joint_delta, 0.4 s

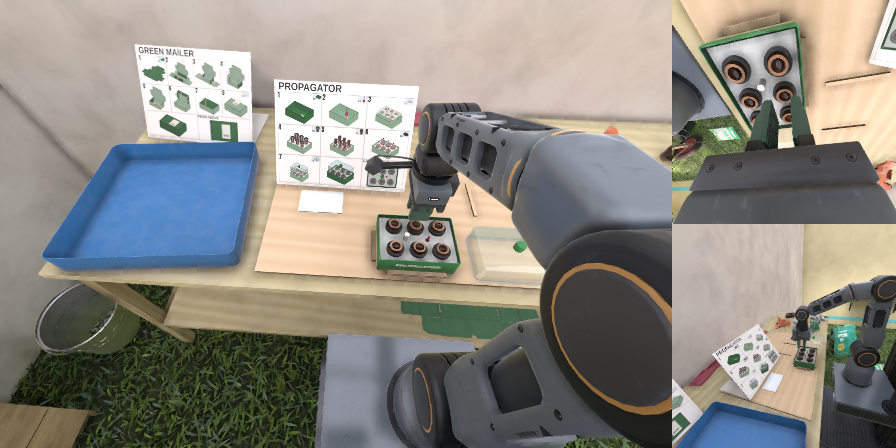R joints -5 -6 122 0 64 -85, 379 27 111, 0 0 -100, 100 -1 0, 19. Torso joints 218. Base. Camera 13 171 553, 59 3 -81, 6 -100 0

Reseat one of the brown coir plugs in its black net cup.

R478499489501512521511
